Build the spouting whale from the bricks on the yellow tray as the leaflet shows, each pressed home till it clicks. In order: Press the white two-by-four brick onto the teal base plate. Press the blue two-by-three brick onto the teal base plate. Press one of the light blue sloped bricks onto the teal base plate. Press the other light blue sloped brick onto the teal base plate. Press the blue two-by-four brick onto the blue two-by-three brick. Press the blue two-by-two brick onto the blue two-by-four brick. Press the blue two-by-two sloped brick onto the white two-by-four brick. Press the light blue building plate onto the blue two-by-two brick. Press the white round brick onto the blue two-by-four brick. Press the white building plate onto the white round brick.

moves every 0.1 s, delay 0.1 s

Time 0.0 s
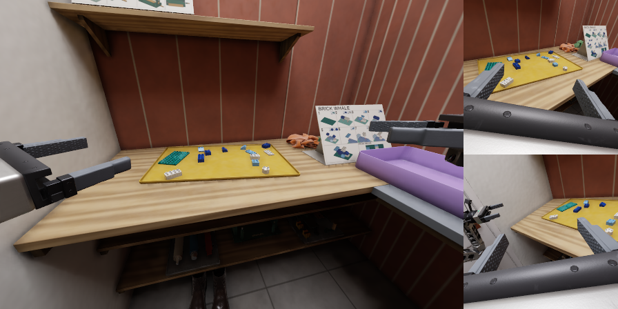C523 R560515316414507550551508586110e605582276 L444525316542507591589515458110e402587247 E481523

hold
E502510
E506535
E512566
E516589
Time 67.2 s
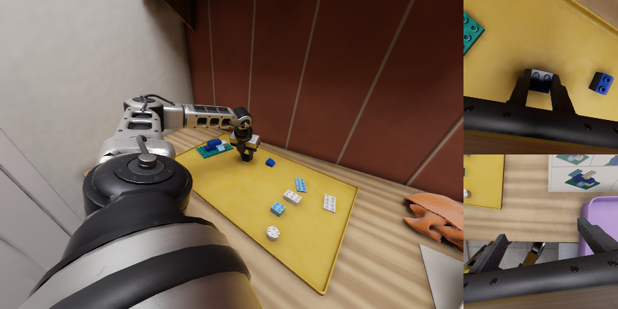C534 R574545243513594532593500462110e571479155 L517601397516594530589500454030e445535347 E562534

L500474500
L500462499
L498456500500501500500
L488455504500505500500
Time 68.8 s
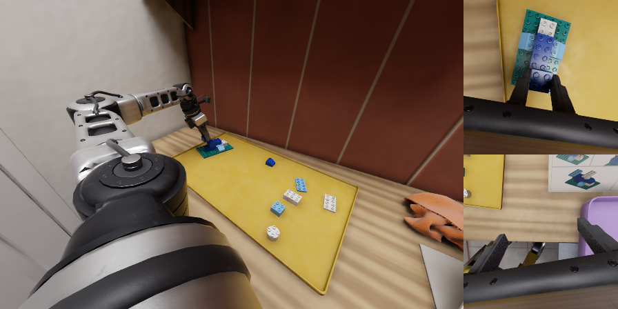C534 R574545243513594532593500462110e571479155 L470585412528594519556500417030e427532335 E562534

L498503501500501500500
hold
hold
L501505499
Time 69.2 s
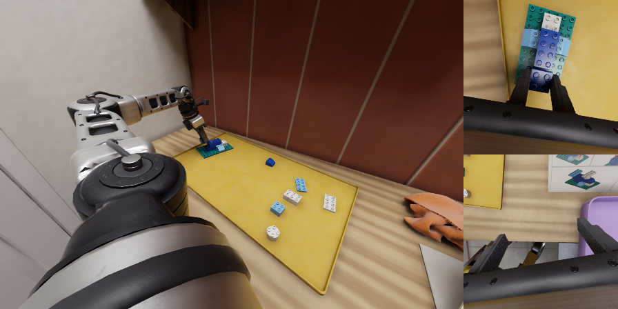C534 R574545243513594532593500462110e570479155 L469587412529594519555500416030e427532335 E562534

L502511499500501500500
L501513499
L501512500e500504501
L500509500
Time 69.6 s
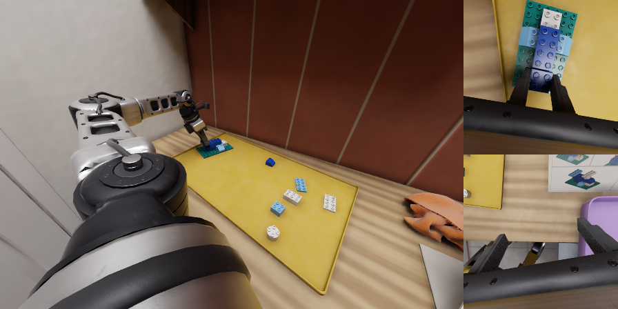C534 R574545243513594532593500462110e570479155 L469592412529594518554500416030e427533335 E562534

L500505501
L500503499
hold
L501500500
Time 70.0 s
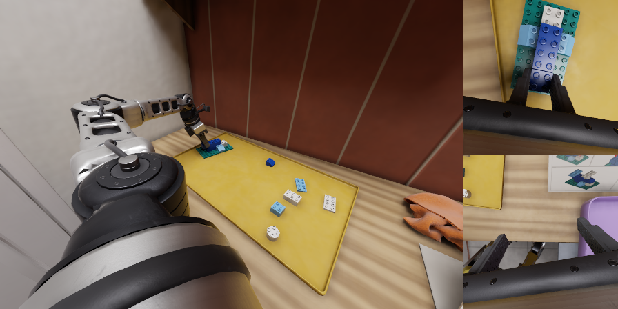C534 R574545243513594532593500462110e570479155 L470593412529594518554500416030e427533335 E562534

L501501501
L500501501
L498501501
L499501500
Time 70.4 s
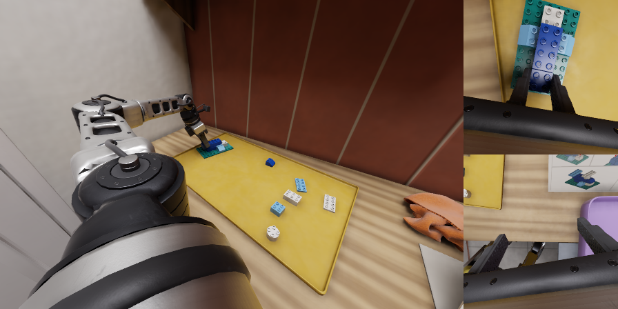C534 R574545243513594532593500462110e570479155 L470593412529594518554500416030e427533336 E562534

L500502499
L500504499
L500507500
L500507500
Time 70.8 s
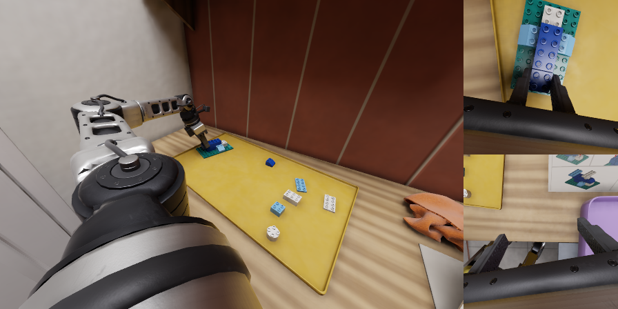C534 R574545243513594532593500462110e570479155 L469594412529594519554500416030e427533335 E562534

L500506500
L500507500
hold
L500504500
L500501500
hold
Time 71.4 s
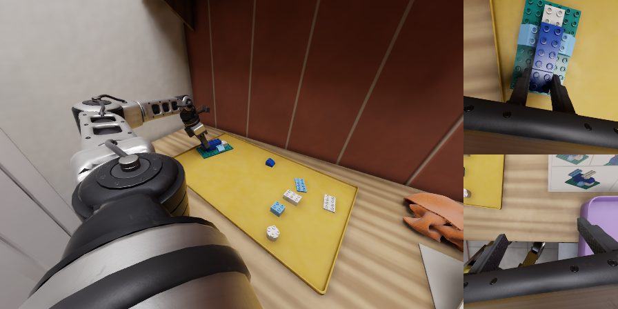C534 R574545243513594532593500462110e570479155 L469594412529594519554500416030e427533336 E562534

hold
L500501500500500500514
hold
hold
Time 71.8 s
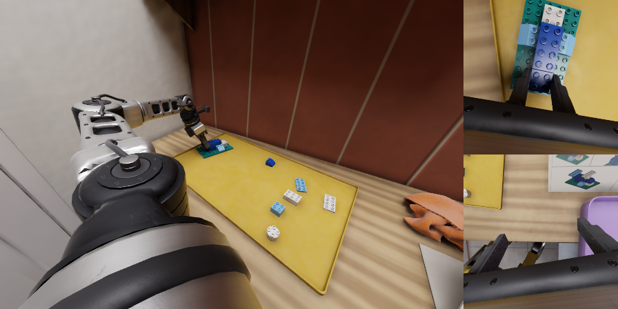C534 R574545243513594532593500462110e570479155 L469594412529594518554500416044e427533336 E562534

hold
L500497500
L500488500
L503479499500501500500
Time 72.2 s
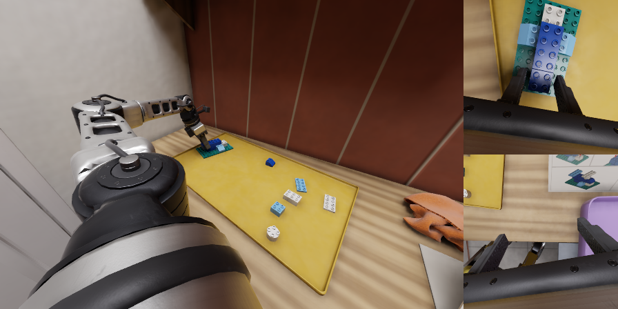C534 R574545243513594532593500462110e570479155 L469594412529594518554500416044e427533335 E562534

L515475495500509500500
L528475490500518500506
L539481487500522499500
L546489485500523499500
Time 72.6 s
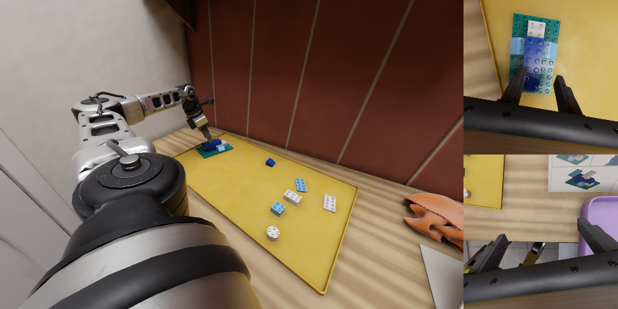C534 R574545243513594532593500462110e571479155 L476584410531594514542500409050e428532336 E562534

L548495484500522499500
L548497484500521499500
L548500483500520499500
L548502483500520499500
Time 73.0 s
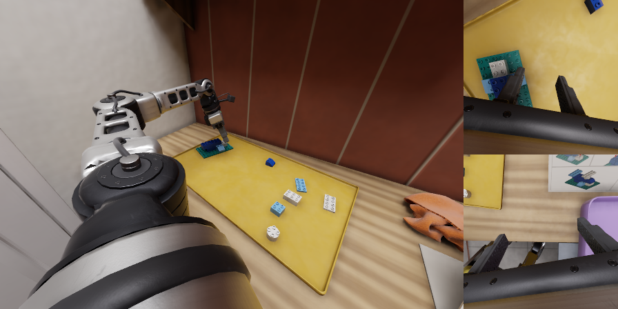C534 R574545243513594532593500462110e570479155 L496580403535593503510500400050e436533342 E562534

L548504484500520499500
L547505484500519499500
L546507484500520498500
L546509484500520498500
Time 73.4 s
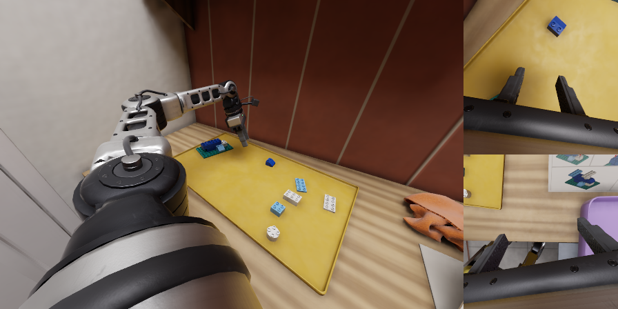C534 R574545243513594532593500462110e570479155 L520582395536593491476500403050e451535349 E562534

Re501500500 L543511485500520499500e536501510
L539512486500519499500e536500509
L531510489500516499500
L521510492500512500500
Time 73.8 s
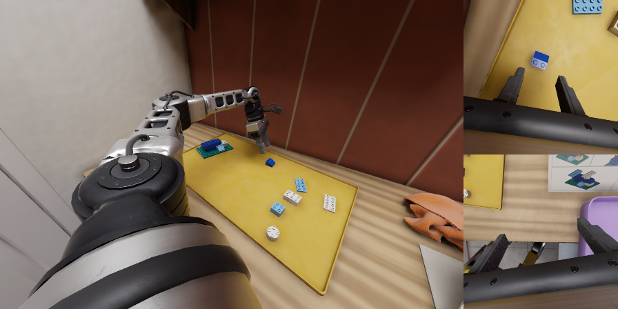C534 R574545243513594532593500462110e571479155 L538587388533592480448500415050e466536353 E562534

L510505496500506500500
L503501499
hold
hold
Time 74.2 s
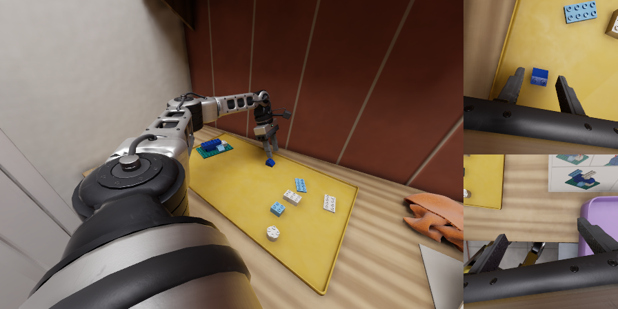C534 R574545243513594532593500462110e571479155 L542589387531592477441500419050e469536353 E562534

L499511499
L498521497500500499500
L498523498
L499519500
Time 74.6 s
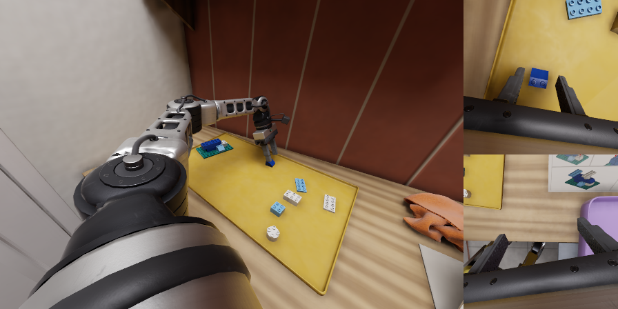C534 R574545243513594532593500462110e571479155 L542595386532592477441500419050e469537353 E562534

L500513500
L500508500
L500504500
L500502500
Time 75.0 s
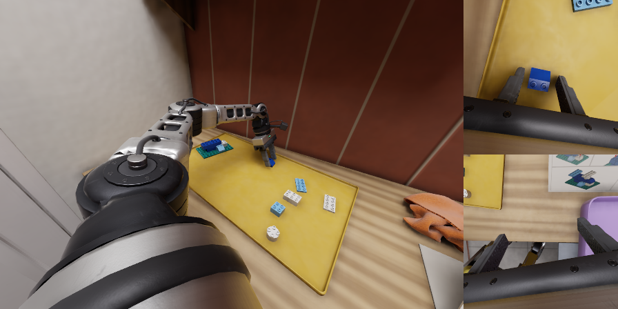C534 R574545243513594532593500462110e571479155 L541600386532592477441500419050e469539353 E562534

hold
L500500500500500500460
L500500500500500500460
L500500500500500500460
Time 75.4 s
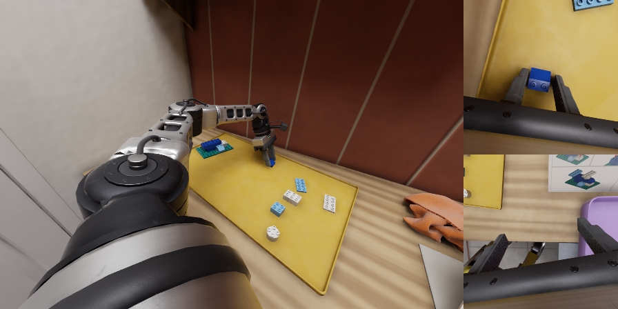C534 R574545243513594532593500462110e571479155 L542600386532592477441500419031e469539353 E562534

hold
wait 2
L499488501500498500500
L495477504500494500500
L483473513500485500500
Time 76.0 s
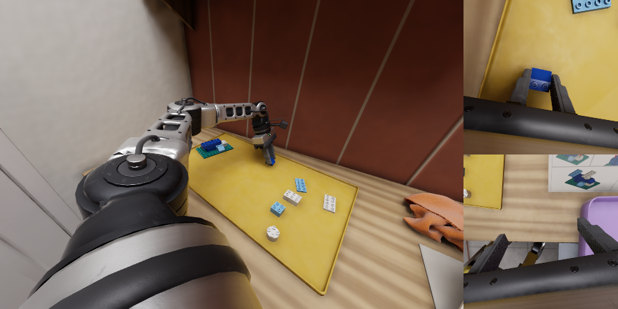C534 R574545243513594532593500462110e571479155 L541597386533592478443501418030e468539353 E562534

L470476523499475500500
L462481530499472500500
L458487533500472500500
L456492534500473500500
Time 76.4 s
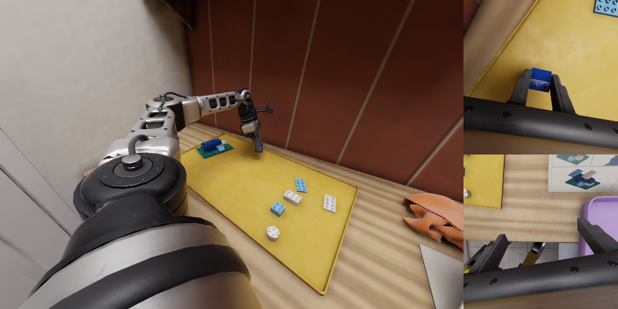C534 R574545243513594532593500462110e571479155 L528587397539592490476500403030e457536351 E562534

L455495534500474500500
L455497533500474500500
L455499533500473501500
L456501533500473501500
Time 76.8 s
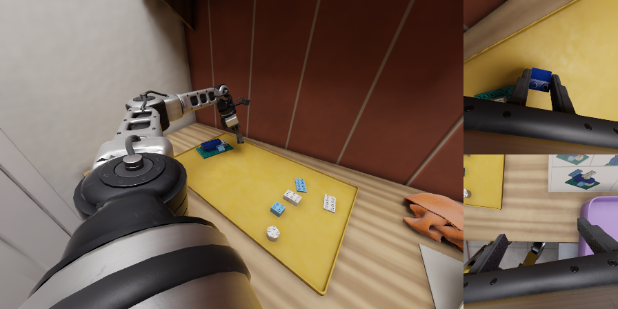C534 R574545243513594532593500462110e571479155 L505585414539592508522500402030e446534348 E562534

L458503531500475500500
L467504524501479500500
L477504517501484500500
L488502509500491500500
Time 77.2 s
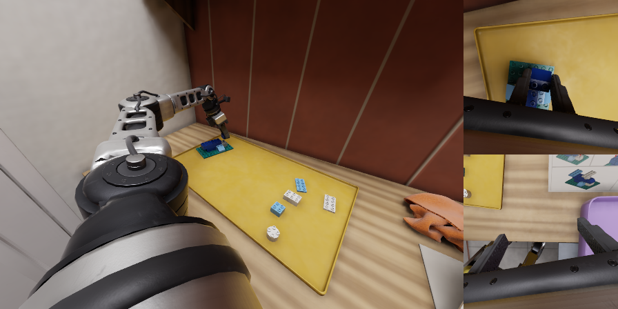C534 R574545243513594532593500462110e571479155 L492587424535592520550500413030e444534347 E562534

hold
hold
hold
hold
L500505499
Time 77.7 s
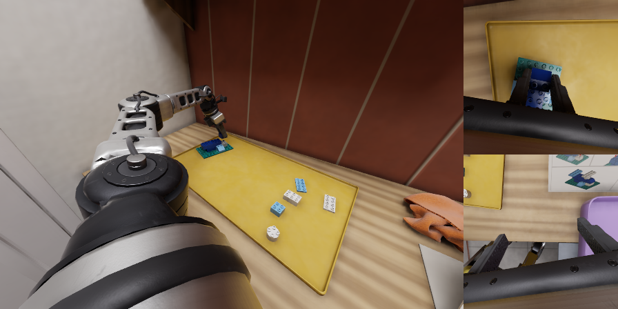C534 R574545243513594532593500462110e571479155 L490587425534592521554500416030e444534347 E562534

L500511499
L499513500
L500512500
L500509500
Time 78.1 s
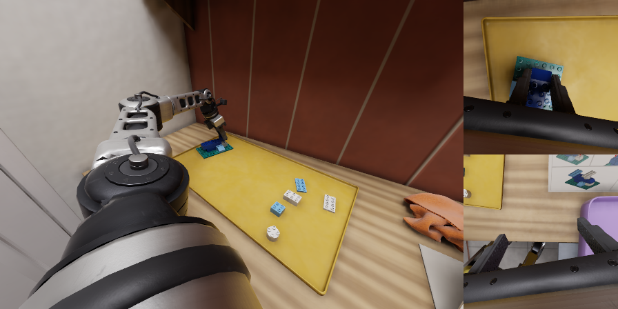C534 R574545243513594532593500462110e571479155 L490591425534592521554500416030e444534347 E562534

L499505500
L499502500
L500501501
L499501500
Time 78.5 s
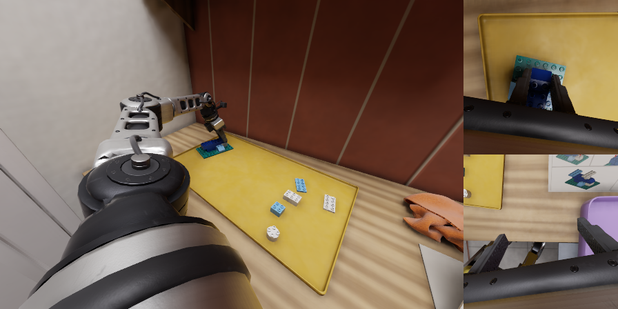C534 R574545243513594532593500462110e571479155 L489593425534592521554500416030e444534347 E562534

L499501499
L500501499
L501502499500500501500
L501502500
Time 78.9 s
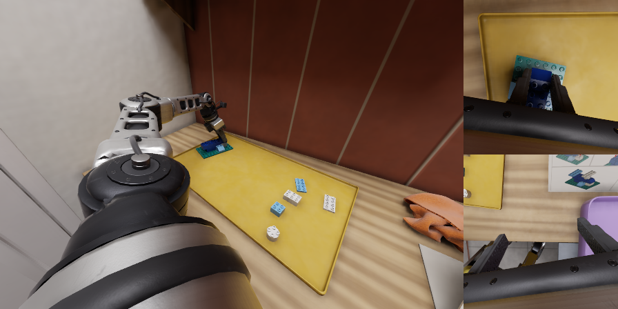C534 R574545243513594532593500462110e571479155 L489593425533592522554500416030e444534347 E562534

L501503501
L500506501
L500509500
L500511500
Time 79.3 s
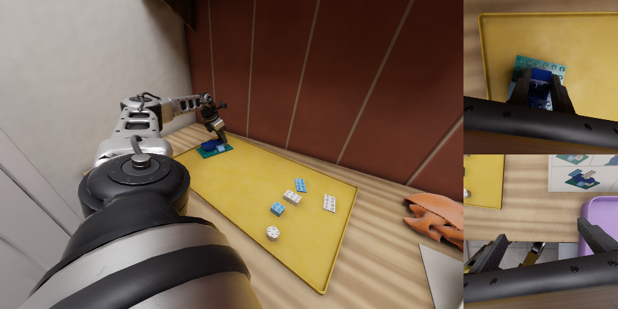C534 R574545243513594532593500462110e571479155 L489594425534592522554500416030e444535347 E562534

L500510500
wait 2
L500506500
L500502500
hold
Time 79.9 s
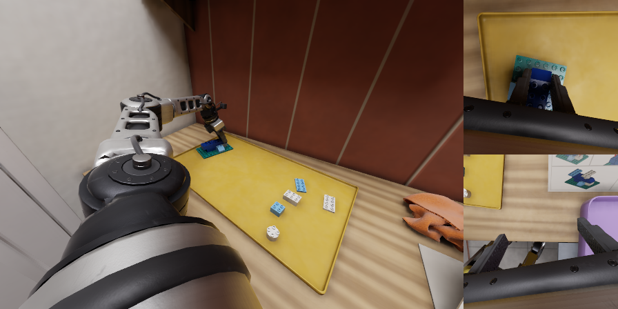C534 R574545243513594532593500462110e571479155 L489594425534592522554500416030e444535347 E562534

L500501500
hold
hold
L500501500500500500514
hold
